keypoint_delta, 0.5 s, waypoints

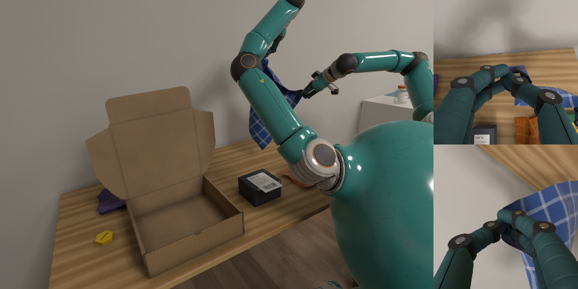R 365 254 1097, -39 56 73, -55 49 -68, 0, tips 0 -4 144, 12 -2 145, -12 3 147. L 171 78 1049, -36 73 58, 91 14 39, 0, tips 0 4 145, 12 -5 147, -12 -6 145. Base. Camera 1362, -3 39 92, 100 9 0

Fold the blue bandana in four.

R515479521500513489507516487t500526483i500482489m500476486 L498508501498501499503508491t500473482i500524487m500519490
